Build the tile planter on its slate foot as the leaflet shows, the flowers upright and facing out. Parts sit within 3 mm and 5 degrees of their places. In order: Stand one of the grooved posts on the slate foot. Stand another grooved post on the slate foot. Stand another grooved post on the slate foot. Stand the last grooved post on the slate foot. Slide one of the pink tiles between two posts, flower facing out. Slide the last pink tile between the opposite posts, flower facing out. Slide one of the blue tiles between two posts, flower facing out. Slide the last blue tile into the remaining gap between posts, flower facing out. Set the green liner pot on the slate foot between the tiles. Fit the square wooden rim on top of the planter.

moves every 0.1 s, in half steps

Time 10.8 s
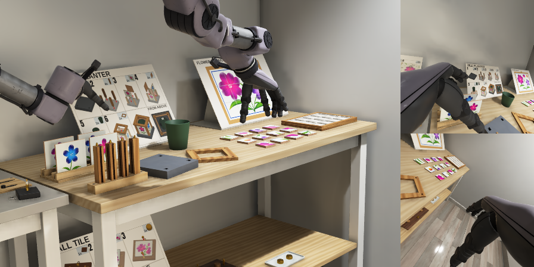C512 R533578664500600500572500570096t515488623i526605624m505606625r484606622l460602603e491505572 L422561656542557570565535433096t515512623i526395624m505394625r484394622l460398603e365511557

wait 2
Lr501511501l500502501
Lr504542494l505524507
Lr505563467l511553495
Lr503549448l512559467
Lr501520458l507536454
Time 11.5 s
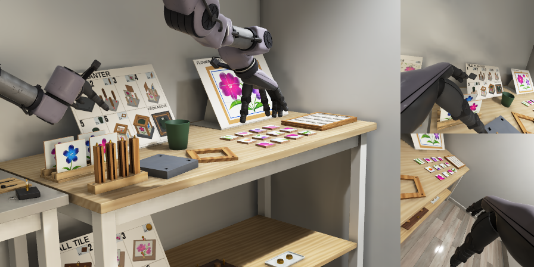C512 R533578664500600500572500570096t515488623i526605624m505606625r484606622l460602603e491505572 L422561656542557570565535433096t515512623i526395624m505394625r489458589l472453596e365511557

Lr500503480l501509467
Lr500501493l499498486
Lr500500495l500499494
R502500499
R510504492501504496500
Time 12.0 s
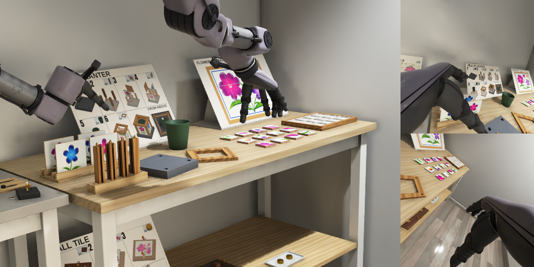C512 R533578664500600500572500570096t515488623i526605624m505606625r484606622l460602603e491505572 L422561656542557570565535433096t515512623i526395624m505394625r489460566l473462560e365511557

R521512483502508492500
R534518469505514489500
R550522455508518483500
R562524439510520476500
R568526426511522472500
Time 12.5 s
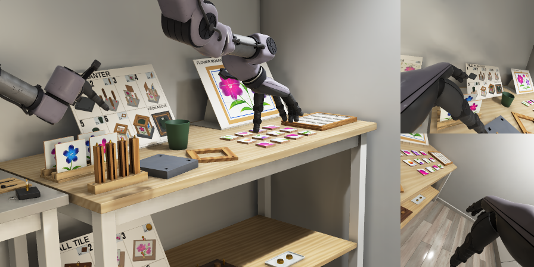C512 R544582655513599505579487560096t515488623i526605624m505606625r484606622l460602603e489511565 L423561656542557570565535432096t515512623i526395624m505394625r489460566l473462560e365511557

R573522413514522468500
R574516401517518463500
R571508388520514460500
R560498383520508460500
R549486376521500458500
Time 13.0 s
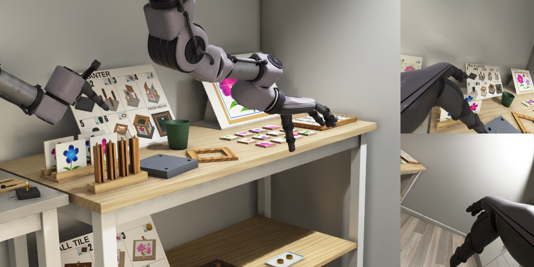C512 R564585630544588517577453543096t515488623i526605624m505606625r484606622l460602603e483522546 L422561657542557570565535432096t515512623i526395624m505394625r489460566l473462560e365511557

R530478378518492459500
R511470379515482465500
R492464385512474470500
R474462390506468477500
R456462396499464485500e449496382
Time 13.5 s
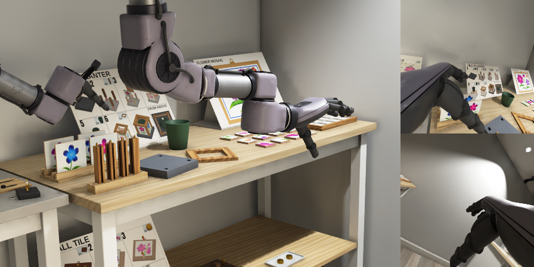C512 R566577600562569537552429547096t515488623i526605624m505606625r484606622l460602603e471527517 L422561657542557570565535432096t515512623i526395624m505394625r489460566l473462560e365511557

R446462400494462492500e453486383
R438464408488464499500
R430466410482466506500
R429468414477470509500
R434470418474476512500
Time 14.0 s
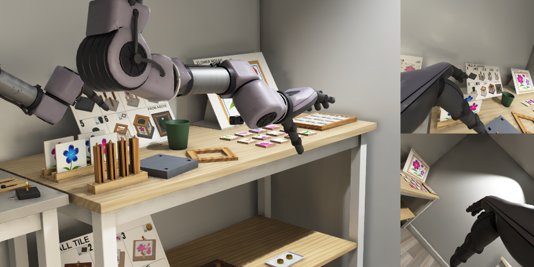C512 R549568576548575545534436569096t515488623i526605624m505606625r484606622l460602603e460521488 L422561656542557570565535432096t515512623i526395624m505394625r489460566l473462560e365511557

R439468421474482514500
R448468429476490513500
R454468437477494511500
R462470445479496509500
R470472455482500508500
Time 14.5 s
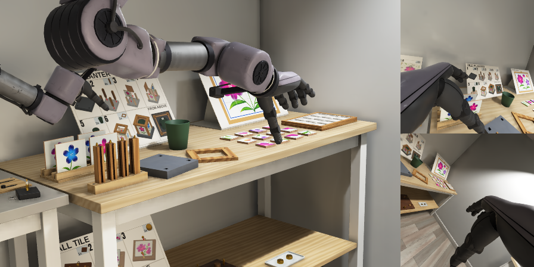C512 R535560557535588531532457585096t515488623i526605624m505606625r484606622l460602603e454510468 L422561656542557570565535432096t515512623i526395624m505394625r489460566l473462560e365511557

R476474463484502504500
R482480473489502503500
R488486481493502502500
R494492490
R497498497498500500500
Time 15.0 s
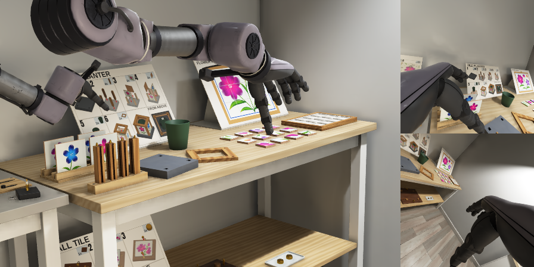C512 R531556550533592523535466587096t515488623i526605624m505606625r484606622l460602603e452504462 L422561656542557570565535432096t515512623i526395624m505394625r489460566l473462560e365511557

hold
hold
hold
B501499497
B503496486
B506491469
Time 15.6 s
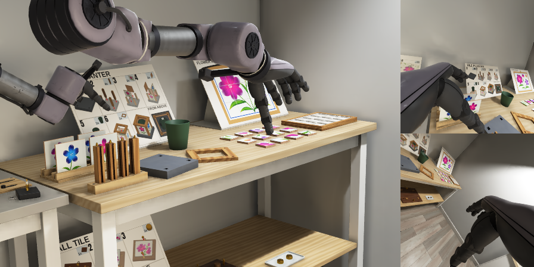C512 R532556549533592522536467587096t515488623i526605624m505606625r484606622l460602603e451504462 L424561657543557570564535432096t515512623i526395624m505394625r489460566l473462560e366511558

R502498499 B509488456
B510488456
B507491469
hold
hold
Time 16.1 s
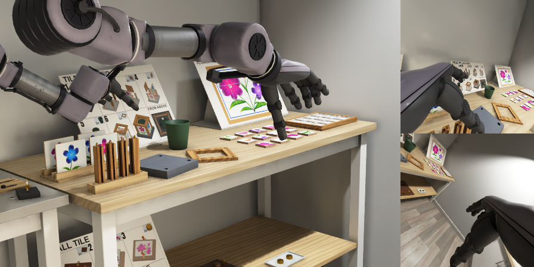C512 R537555535536592518546466582096t515488623i526605624m505606625r484606622l460602603e447504458 L444561655551557564555535425096t515512623i526395624m505394625r489460566l473462560e373511564

hold
hold
R500500500
hold
hold
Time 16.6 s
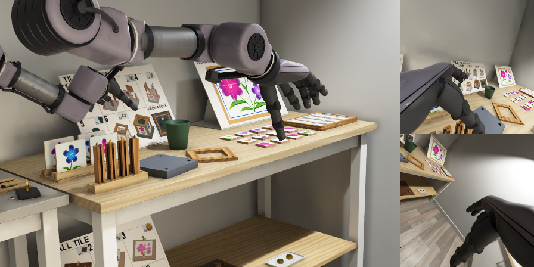C512 R537555535535592518545467583096t515488623i526605624m505606625r484606622l460602603e447504458 L443561655551557564556535425096t515512623i526395624m505394625r489460566l473462560e373511564

hold
L500498502498508501500
L499498504495516505500t500498501i500501501m500502500
L498498510489532512500t500495501i500505501m500505500
L499498512484546517500t500492501i499508501m500508500
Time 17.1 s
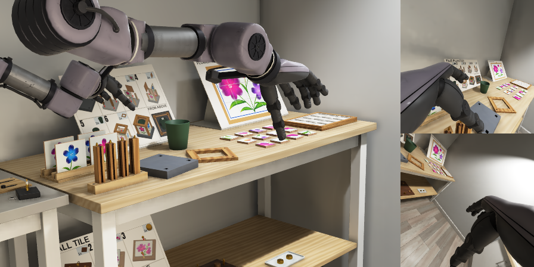C512 R537555535535592518545467583096t515488623i526605624m505606625r484606622l460602603e447504458 L443561656557564552540533415094t515508624i525400626m505397625r489460566l473462560e367510567

L498498518485554521500t500491501i499508500m500510500
L500502518485558525500t500490500i500505498m500511500
L503506519489558526500t500490500i500503498m500511500
L504506517491556527500t500489500i500504499m500511500
L502506515494544523500t500489500i499507500m500510500
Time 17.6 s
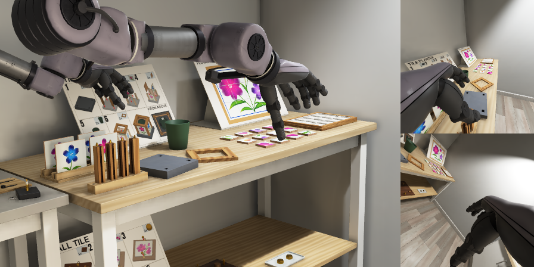C512 R536555536535592518545466582096t515488623i526605624m505606625r484606622l460602603e447504458 L443563659557581513486525404065t515492625i524410625m505415625r489460566l473462560e349503587

L503506511498534518500t500489500i499510500m500510500
L502506507501526515500t500490500i499510500m500511500
L502504507501524513500t500490500i499510500m500510500
L502506507501524513500i499511500m500505500
L504508509503526513500t500498500i500505500m500503500
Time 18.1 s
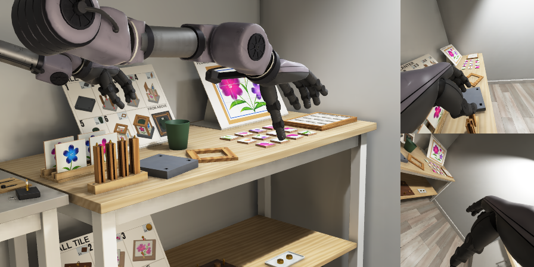C512 R537555535535592518545466583096t515488623i526605624m505606625r484606622l460602603e447504458 L444565661549587499460522411035t515478625i523427625m505428625r489460566l473462560e349504592

L504510509504534517500t500498500i500505500
L504512509505540522500t500496499m500504499l500500499
L507512512510550525500t500499500i500501500m500501500
L507514512512556526500i500501500m500499500
L507516512517560525500
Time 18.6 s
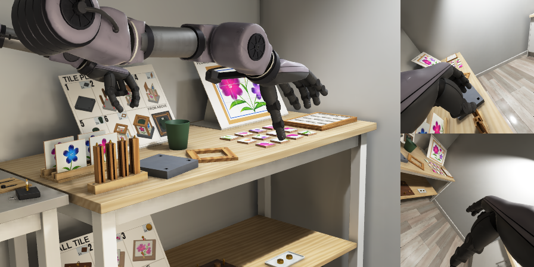C512 R537555535535592518545467583096t515488623i526605624m505606625r484606622l460602603e447504458 L444568663528595490424516437032t515477624i523430625m505430625r489460566l473462559e347502608

L507516512519562523500m500499500l500500501
L508518510521562522500
L508520510524562518500
L506520508527562515500
L504520507528562511500
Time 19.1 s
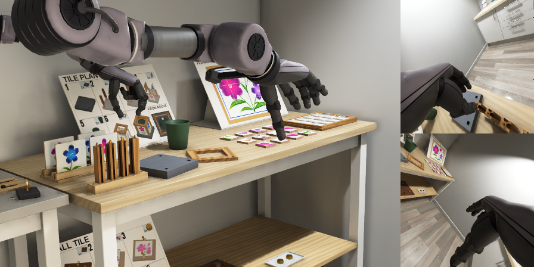C512 R537555535536592518545467583096t515488623i526605624m505606625r484606622l460602603e446504458 L446574666509600502401509490032t515477625i523430625m505429625r489460566l473462560e352503622

L502520507529560507500
L502520507530560505500
L503520503531560501500
L501520502530560497500
L500518502527558492500
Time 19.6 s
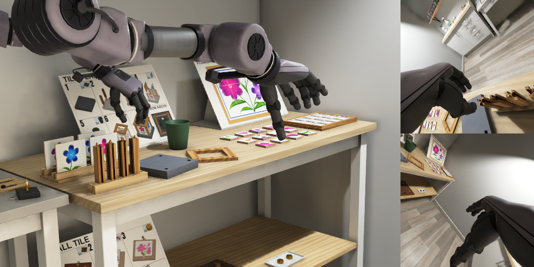C512 R537555535536592518545467583096t515488623i526605624m505606625r484606622l460602603e446504458 L446579668514596523410503544032t515477625i523430625m505429625r489460566l473462560e357506625

L499516504525554492500
L499512504519542490500
L500510502512532493500
L498506500510522494500
L500502500507516496500
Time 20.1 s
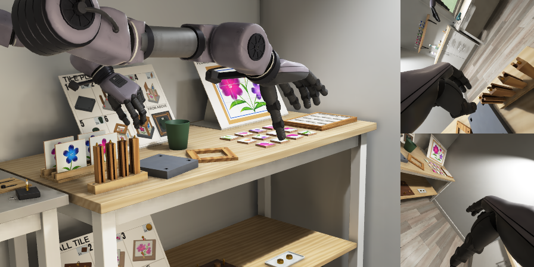C512 R537555535535592518545466583096t515488623i526605624m505606625r484606622l460602603e447504458 L447581668529591530429500570032t515477625i523430625m505429625r489460566l473462560e358505629

hold
hold
hold
hold
L498510500500500498500
L498522500503500497500
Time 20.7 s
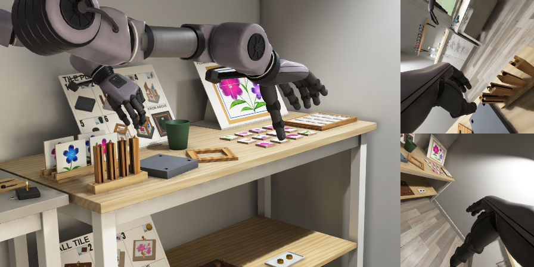C512 R537555535535592518545466583096t515488623i526605624m505606625r484606622l460602603e447504458 L447582669531590530430500572032t515477625i523430625m505429625r489460566l473462560e358505629

L498542500503500497500
L500558500503500497500
L500558500
L500544500
L500528500
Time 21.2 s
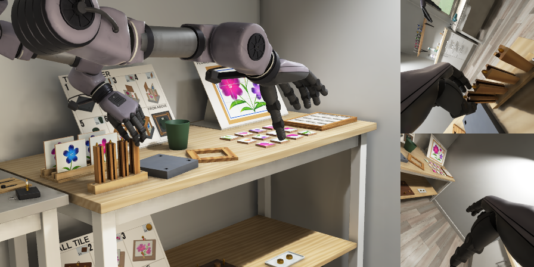C512 R537555535536592518545467583096t515488623i526605624m505606625r484606622l460602603e446504458 L447594669533589531430500572032t515477625i523430625m505429625r489460566l473462560e364511624

L500518500
L498512500
L498508500
L500504500
L500502500
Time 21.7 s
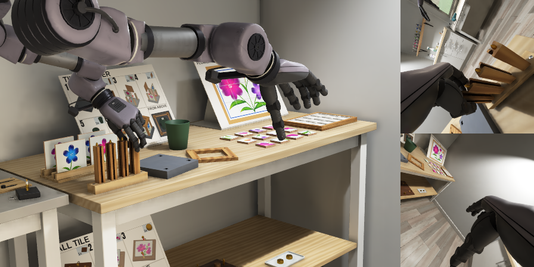C512 R537555535535592518545467583096t515488623i526605624m505606625r484606622l460602603e447504458 L446597669533589531430500572032t515477625i523430625m505429625r489460566l473462560e366513623

hold
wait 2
L501500502
Lt500498500i500502500m500501500
Lt500494500i500505500m500505500
L500498500i499505500
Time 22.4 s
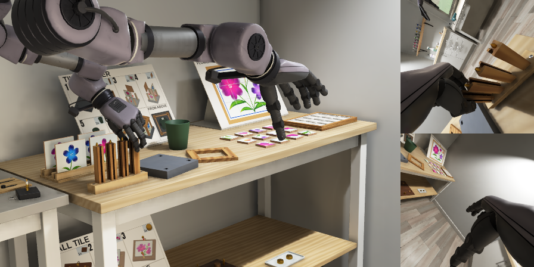C512 R537555535535592518545467583096t515488623i526605624m505606625r484606622l460602603e447504458 L446597669533589531430500572025t515473625i522433625m505432625r489460566l473462560e367513623

Lt500495500i499505500m500505500
Lt500495500i499506500m500505500
Lt500496500i499506500m500505500
Lt500500499i500501500m500505500
Lt500498499i500503499m500501500
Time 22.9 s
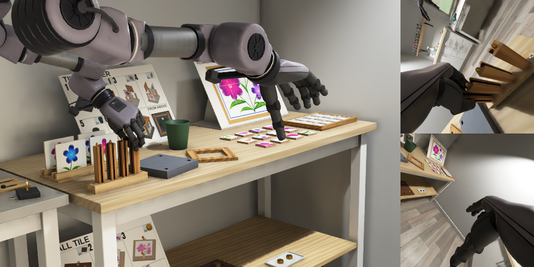C512 R537555535535592518545467583096t515488623i526605624m505606625r484606622l460602603e447504458 L447597669533589531430500572017t515471625i522438626m505439626r489460566l473462560e367513623

Lt501485496i499508498m500504498r500500499l500500498
Lt503473491i499514495m500509495r500500497
Lt504466486i499518493m500514493l500500497
Lt504468486r500500497
Lr500500497l500500498
Ll500500498
Li498519492m500514493r500500497l500500498
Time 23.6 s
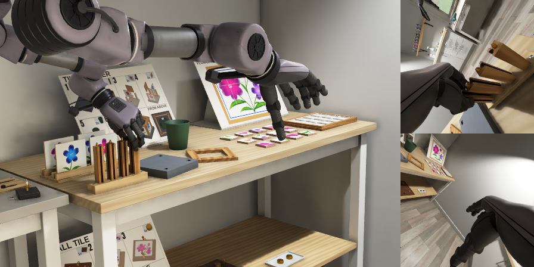C512 R537555535535592518545467583096t515488623i526605624m505606625r484606622l460602603e447504458 L447597669533589531430500572013t515467624i522439626m505439625r489460561l473462556e367513623

L500498500
L500488500r500499497l500499498
L500476500
L501470502
L510468509500498500500r500499499l500499498
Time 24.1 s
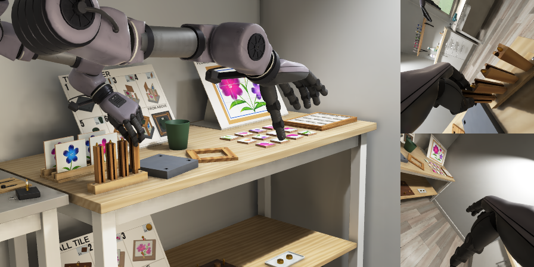C512 R537555535535592518545466583096t515488623i526605624m505606625r484606622l460602603e447504458 L447594669533589531430500572013t514467624i522439626m505439625r488459557l473461553e364511624

L531472524500496500500
L551480542500494500500
L574486560500492500500t505469486r500499499l500499499
L587490571500490500500
L596490579500488500500
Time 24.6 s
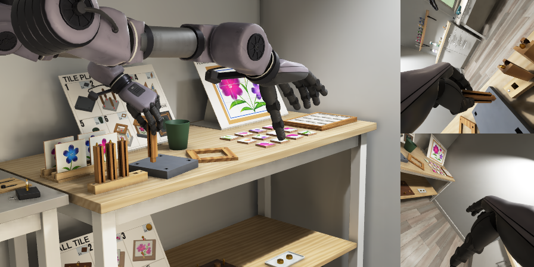C512 R537555535536592518546467583096t515488623i526605624m505606625r484606622l460602603e446504458 L461588681531589533426500567013t514467624i522439626m505439625r488457556l472460551e378516630

L596494579502488500500
L587496571502488500500
L577500562500488500500
L556504547500490500500
L535510531502494500500
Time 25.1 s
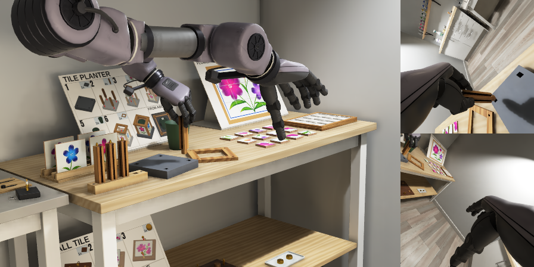C512 R537555536536592518545466582096t515488623i526605624m505606625r484606622l460602603e446504458 L482588699527589536420501560013t514467624i522439626m505439625r488457556l472460551e405518638

L517514515502496500500
L507514506
L500512500
L500508500
L500506500
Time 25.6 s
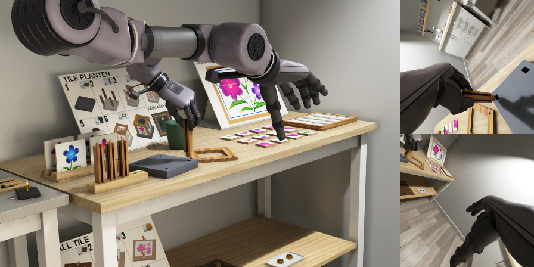C512 R537555535535592518545467583096t515488623i526605624m505606625r484606622l460602603e447504458 L484591701527589537419500558013t515467624i522439626m505439625r488457556l472460551e410518639

hold
hold
hold
L498502501498502500500
L496506501494506499500
L498506501494508499500
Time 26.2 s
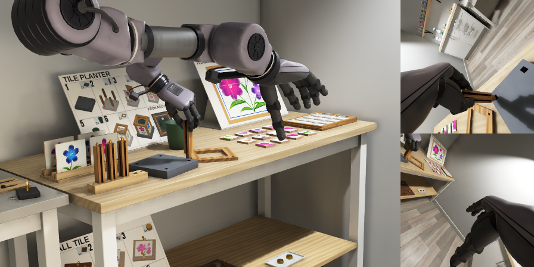C512 R537555535535592518545467583096t515488623i526605624m505606625r484606622l460602603e447504458 L484592701528590535420502560013t515467624i522439626m505439625r488457556l472460551e410517640

L500508502
L500508500
L500510498
L500510498
L502510500
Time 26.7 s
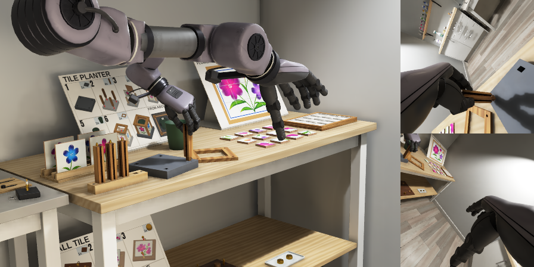C512 R537555535535592518545467583096t515488623i526605624m505606625r484606622l460602603e447504458 L484594701529590533421503562013t515467624i522439626m505439625r488457556l472460551e413516642

L500510502
L500508500t506469486
L500508500
L500510500
L500508500
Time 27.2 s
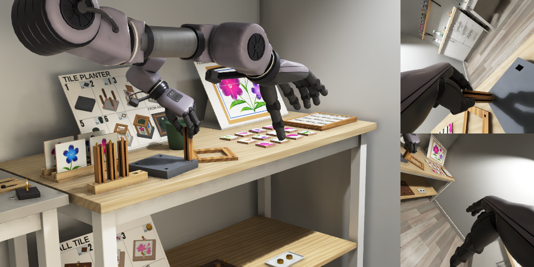C512 R537555535535592518545467583096t515488623i526605624m505606625r484606622l460602603e447504458 L484597701529590533421503562013t515467624i522439626m505439625r488457556l472460551e414516642

hold
hold
Lt504476491i499515494m500511495
Lt501492498i500505499m500504499
Lt500501500i500499500m500499500
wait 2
Lt500500499i500499500m500499500
Lt500502500i500497500m500497500
